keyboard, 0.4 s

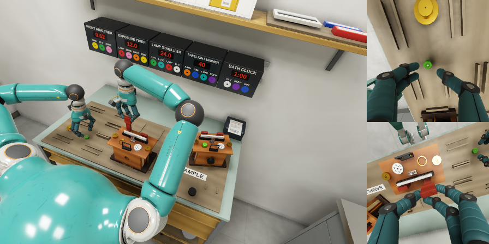R -167 588 631, 0 100 0, -83 0 56, 13, tips 0 -20 145, 12 23 147, -12 -3 143. L -408 761 678, -2 100 -4, 56 4 83, 34, tips 0 26 146, 12 -25 146, -12 -25 146. Base. Camera 823, 9 68 73, 99 -13 0

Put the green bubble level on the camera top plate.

R> x13 L> f7
